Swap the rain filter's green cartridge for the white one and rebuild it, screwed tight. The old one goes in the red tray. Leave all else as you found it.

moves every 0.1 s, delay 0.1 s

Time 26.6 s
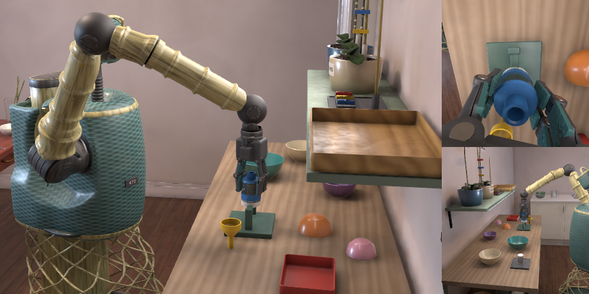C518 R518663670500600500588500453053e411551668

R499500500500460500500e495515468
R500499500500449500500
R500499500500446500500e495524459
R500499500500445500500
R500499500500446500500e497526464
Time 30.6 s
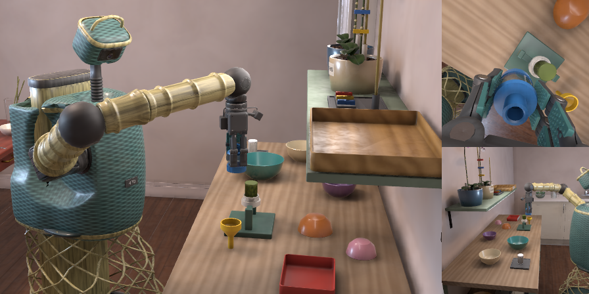C518 R509649689500600499514499401053e413601617

R511534541e531507514
R511538536e529511512
R509544529e526515508
R507548522e522518505
R504549513e516520501
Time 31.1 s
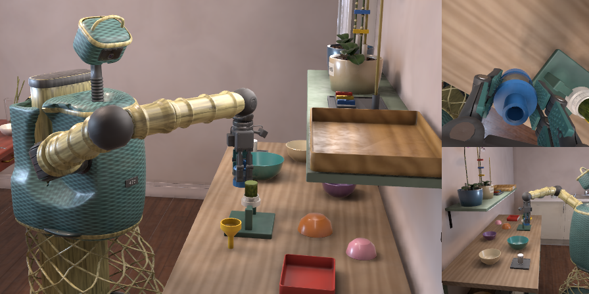C518 R514671707500600500514500401053e428607623

R502546506e511521498
R501533502e507517497
R500521501
R500511501
R500504500
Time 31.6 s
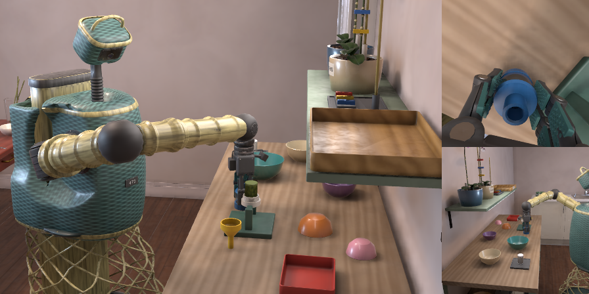C518 R515687708500600500514500401053e432615622

R500502500
hold
hold
R500502500500500500522
hold
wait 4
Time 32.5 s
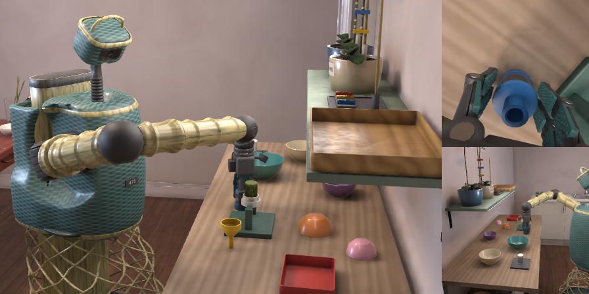C518 R515688708500600500514500401075e432615622

hold
hold
R500494500
R500484500
R500472501e496488503
R500460501e494484504
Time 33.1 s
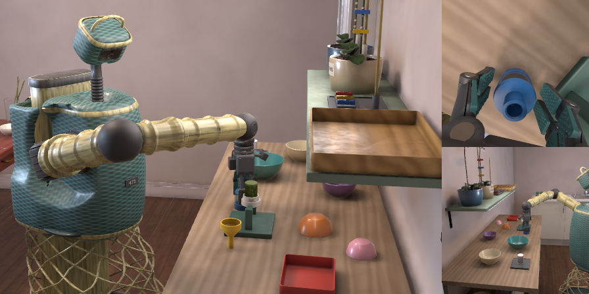C518 R515683708500600500514500401076e431612623

R500454498500500498500e489481502
R499451493501500494500e481480497
R498454484502500490500e471485488
R498460472502500487500e461492480
R498470460502500485500e454503473
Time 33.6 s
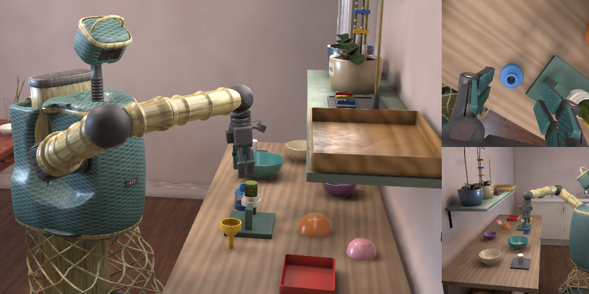C518 R514658704511599502514500401076e417603619

R497480452503500483500e448513468
R496488450503500483500e446520468
R496491449502500483500e446523471
R497492455502500485500e452522476
R497494466502500489500e464518483
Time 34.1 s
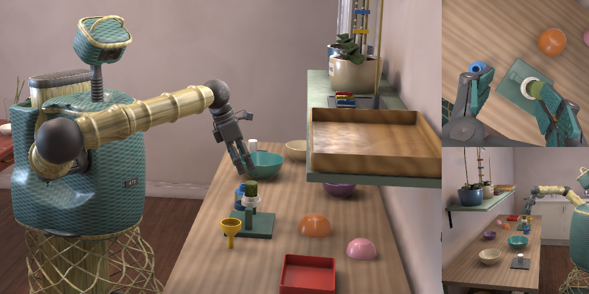C518 R512649677542591506515500401075e389613603

R499497479501500493500
R500499492
hold
hold
hold
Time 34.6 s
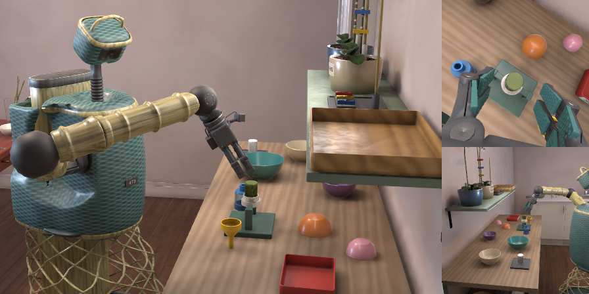C518 R512648670549587508515500401075e383616601

hold
hold
R501500502
hold
hold
hold
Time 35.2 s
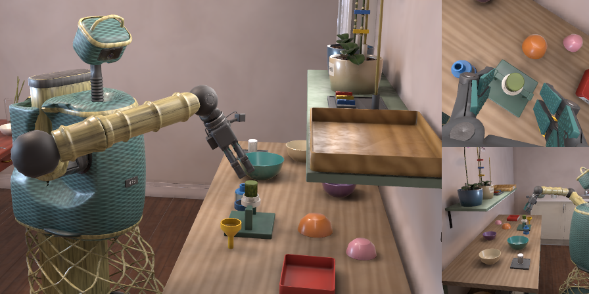C518 R512648670549587507515500401076e384616601

R503507501
R507515501500500500489
R511523501
R513526502500501500479e512511499
R513524502e512512499
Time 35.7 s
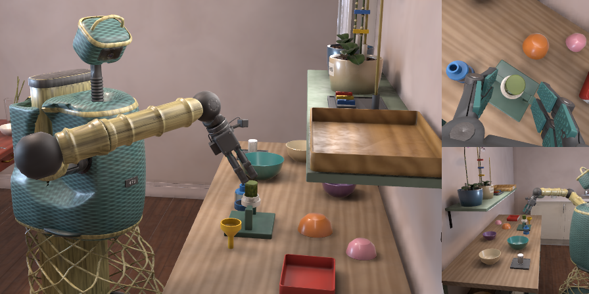C518 R515655670549587507514500401061e387619601

R511518502e510509500
R506511502
R503506501
hold
hold
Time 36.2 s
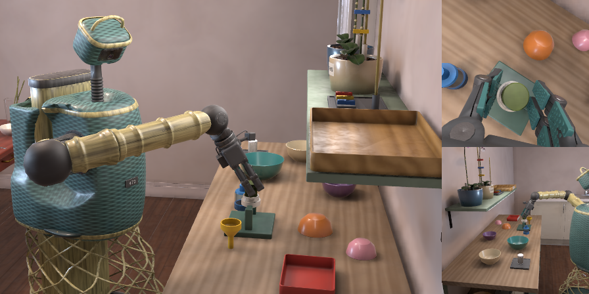C518 R519662671549587507514500401053e391622601

R500499500500500500481
hold
hold
hold
hold
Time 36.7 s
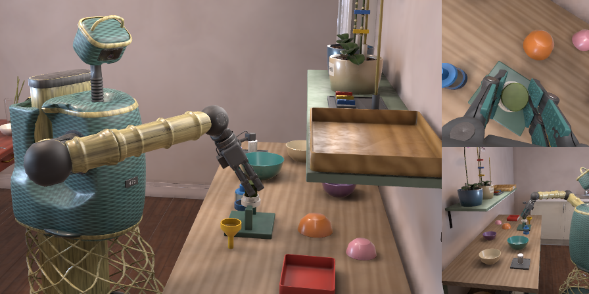C518 R520663671549587507514500401037e391622601

R500500501500500500495
hold
hold
R500496500
R500491500
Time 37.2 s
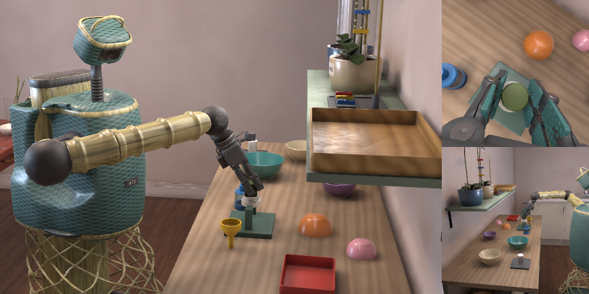C518 R519662671549587507514500401037e391622601

R500485501
R500480500
R501469495500502500500e498489503
R502460488500504500500e497488503
R504467474500506500500
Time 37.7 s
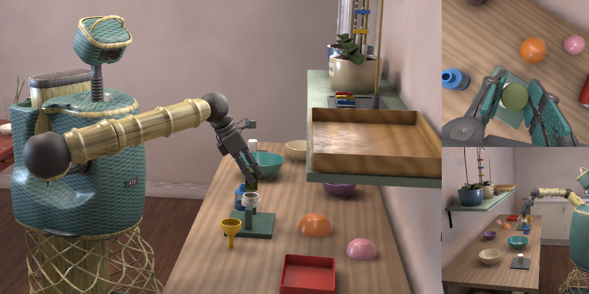C518 R520648668549587506511500401037e390616603

R507483460500507500500
R508500451500508500500
R508511449499508500500e490512493
R509515451499507499500
R509517451500507499500
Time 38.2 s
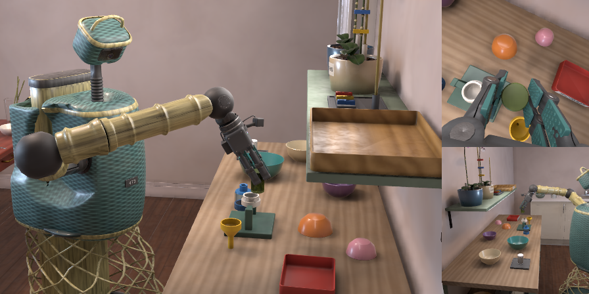C518 R523647646550587500499500400037e385617601

R508517450500508500500
R507516451499508500500e496512496
R508516452499507500500e498513496
R508517451499507500500e498513496
R508517450499507500500
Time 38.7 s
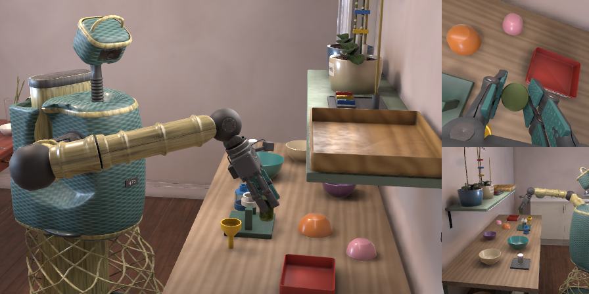C518 R528657616549587492484501401037e382625598

R509516451499507500500
R512515453500508499500e506509499
R516515455499508499500e511510500
R526513461499508500500e524507504
R534509469499509500500e535503508
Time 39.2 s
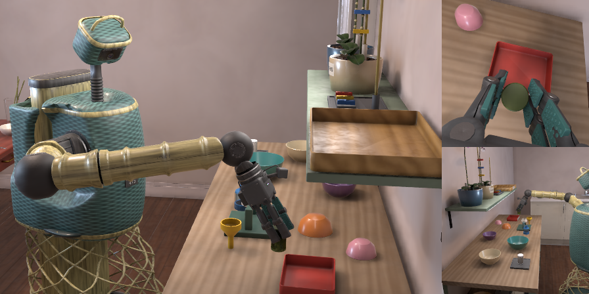C518 R536665590547587486470501405037e389629598

R534504483499507500500
R526501493499504499500
R515499498499502499500
hold
hold
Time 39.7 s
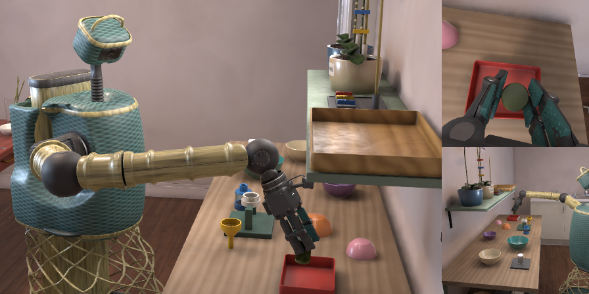C518 R547667584546587482463500407037e400629601

hold
hold
hold
R500507501
R500517501
R501525500e499512497
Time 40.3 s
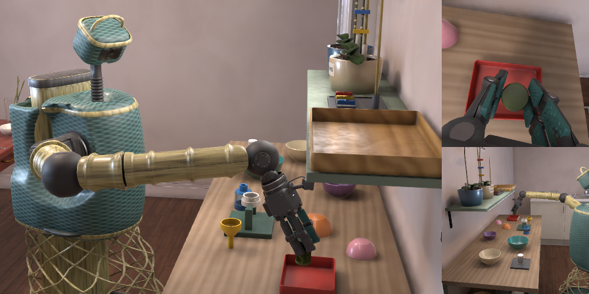C518 R547670584546587482463500407037e400630601

R501527500e499514497
R500525500e499513497
R500521501
R500513501
R500507501
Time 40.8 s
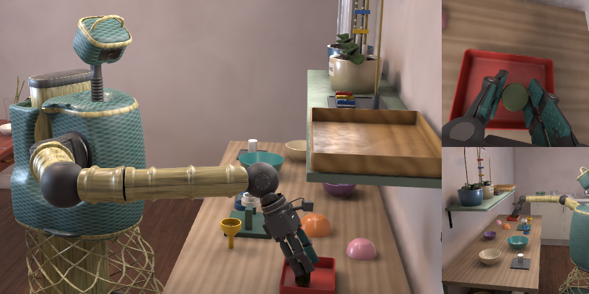C518 R547682584547587482463500407038e400636600

hold
hold
R500504501500500501517
hold
R501503500
hold
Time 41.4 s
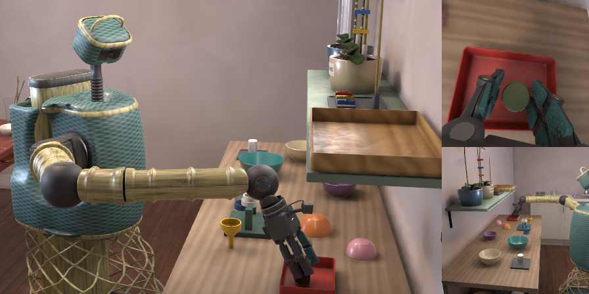C518 R547683584546587482463500407055e400636600

R498495502
R494489503
R489481504
R485472506e487489498
R478469508e478490496
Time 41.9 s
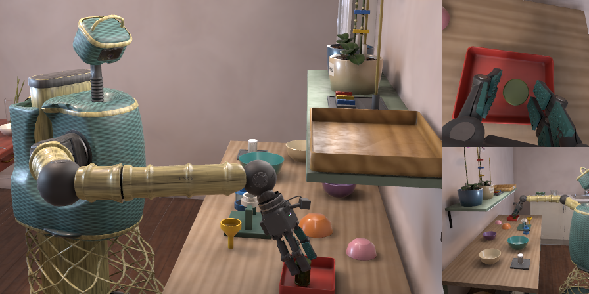C518 R544677585546587481463500407055e396632599

R468473511e469490494
R461477515e462491493
R460480522e463493494
R463482530e466492496
R467486536e471492498
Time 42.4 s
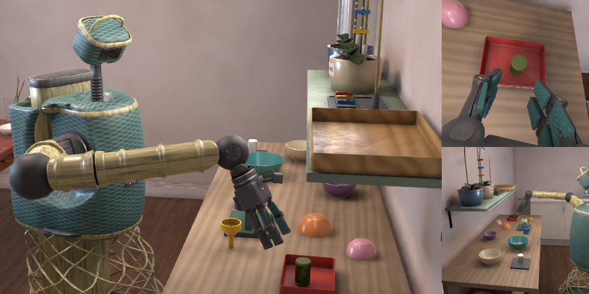C518 R527665593547586481463500407055e380628597

R469489540e476492499
R471492543e480492500
R473492544501500500500e482494500
R473492544e485494501
R473492544e487493501
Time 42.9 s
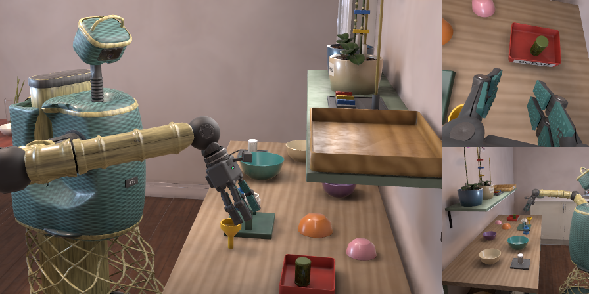C518 R509659617547586481463500407055e365624597

R473493544e490492502
R474492545e491492502
R473492545e493491503
R473492544e494490503
R473493543e496489504
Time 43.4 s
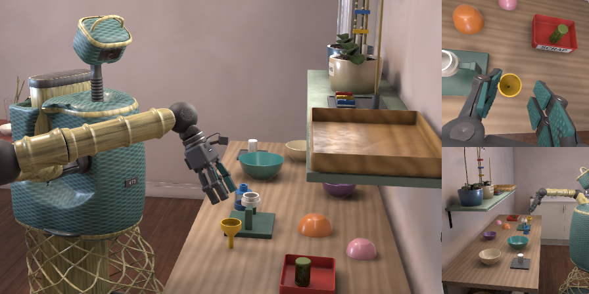C518 R494654641547586481463500407055e360619598

R477494538e498490504
R483495530e500492503
R489497519e501495502
hold
hold
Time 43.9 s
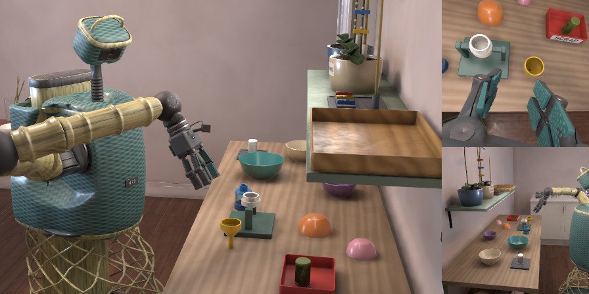C518 R485652656547586481463500407055e359615599

hold
hold
B500500501
B500500507
B500500520
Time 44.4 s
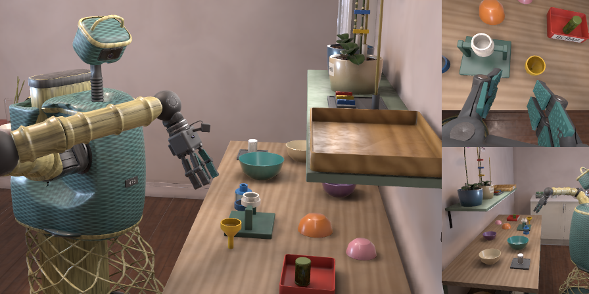C518 R485652657547587482464500407055e360615599

R501500501 B500500534
R502500502 B500500547
B500500558
R501500502 B500500566
B500500570
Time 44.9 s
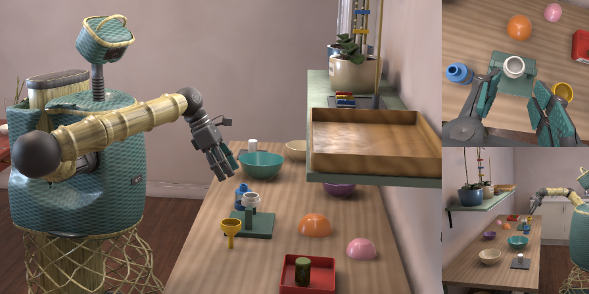C518 R506652679549587491482500402055e395615598

B500500572
B500500573
B500500569
B500500562
R500499500 B500500552
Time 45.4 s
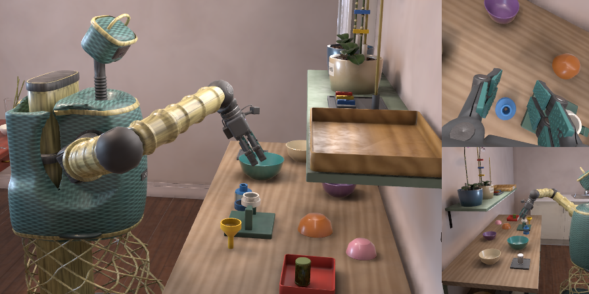C518 R527652716550587504508500400055e441615608

B500500541
B500500528
R499500499 B500500513
hold
hold
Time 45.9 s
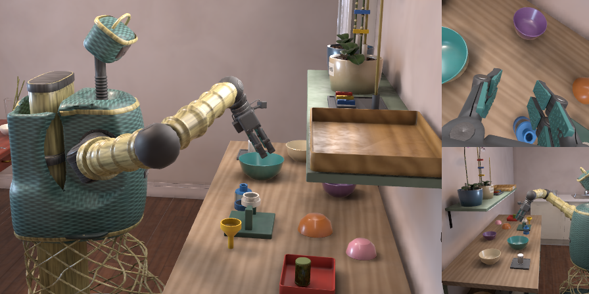C518 R532652729549587509517500401055e455615615

R500500500
hold
hold
R499502514499497502500
R499504529499494503505
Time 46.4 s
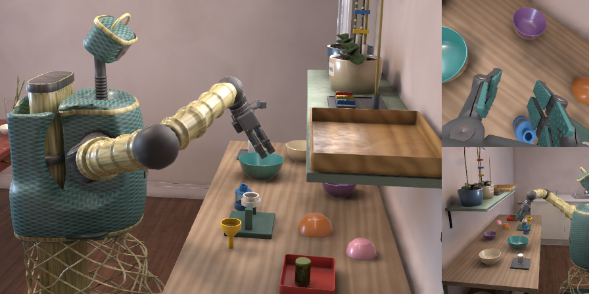C518 R532652729549587509517500402055e455615614

R500506543498492505500e532490527
R499507550498491506504e538490533
R499508553498490507500e539489538
R498507553498490506503e536490539
R498507553498490506500e536493541
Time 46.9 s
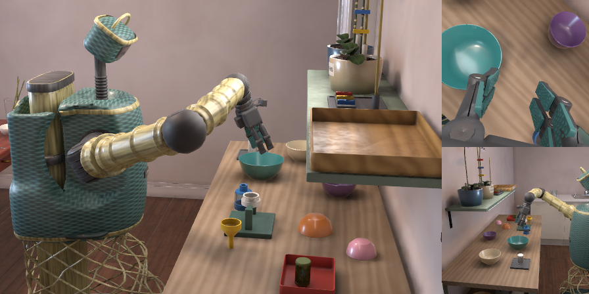C518 R532656754537592513533499406064e472610629

R499507552498489506503e534494543
R499507553498489506500e533495545
R498508553497490506503e532497547
R498508553497490506500e530498550
R499507552497490505503e527499550
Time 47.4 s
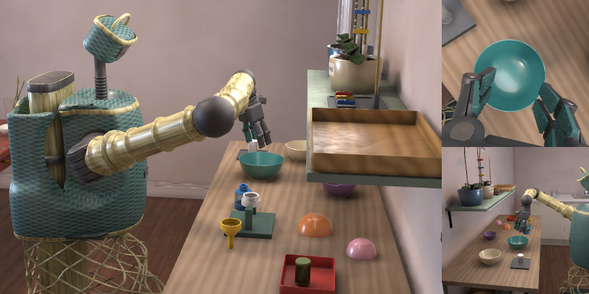C518 R531660786522597513553500415071e495606660

R498507551497489505500e525501551
R498508552496489505503e523502553
R499508552496490505500e521503555
R499507553496490505503e519504556
R498507551496490504500e516505557
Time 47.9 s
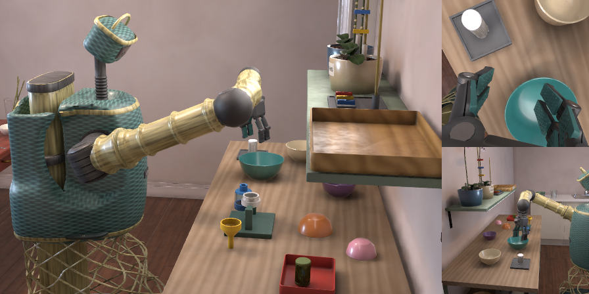C518 R531664814510599509569500427081e508607690

R498508552496490504503e513506559
R499508552495490504500e510507559
R499507549495490504500e506506557
R498506539496492503500e503506546
R499504527498495501500e501505532
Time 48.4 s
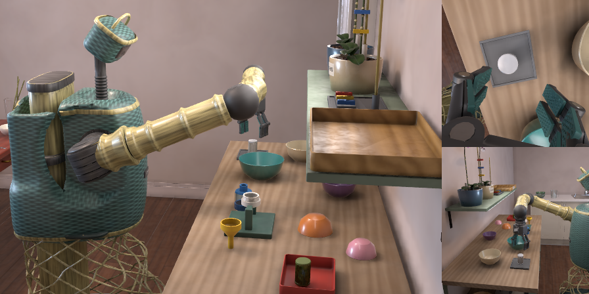C518 R531668839501600501580500440084e512609716

R499501513499497500500
R500500504500499500500
R500500501
hold
hold
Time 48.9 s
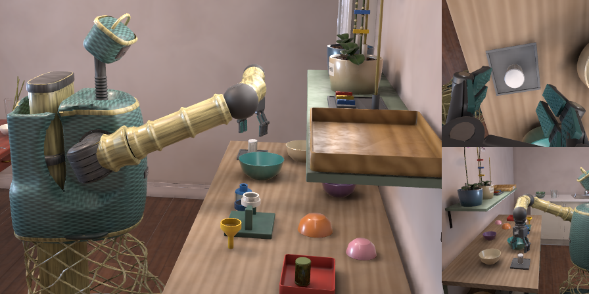C518 R531669844500600500582500443084e513611725

hold
R500508502
R500518504500500500482
R500523505
R500522503500500500471e505513502
R500518501
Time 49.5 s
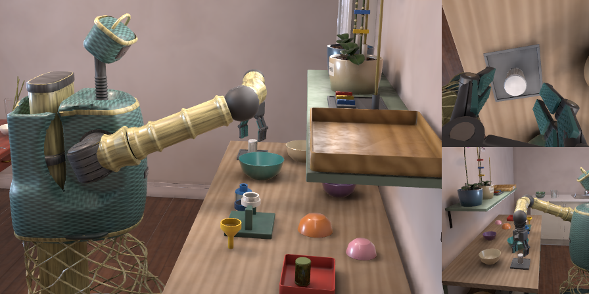C518 R531676846500600500582500443061e514615727

R500514500
R500508500
R500504500
R500502500
hold
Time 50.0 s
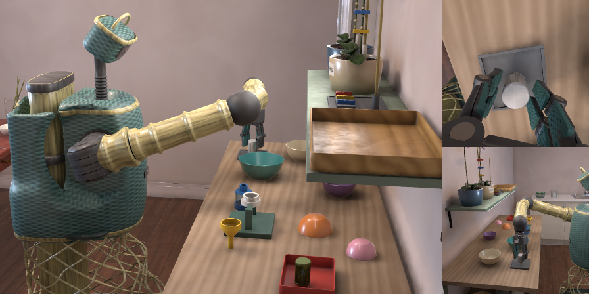C518 R531682846500600500582500443053e515617727

R500500500500500500481
hold
hold
hold
hold
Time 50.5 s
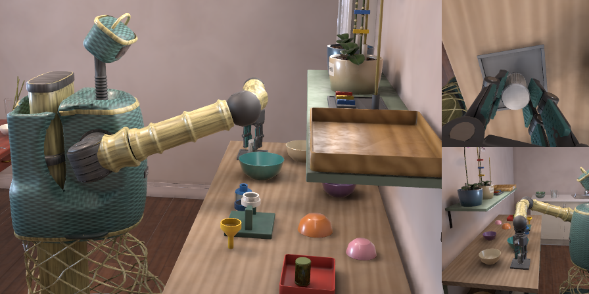C518 R531682846500600500582500443036e515617727

hold
R499496500500500500497
R499491500
R500485500
R500479499e497492499
R499468496500501500500e495486495
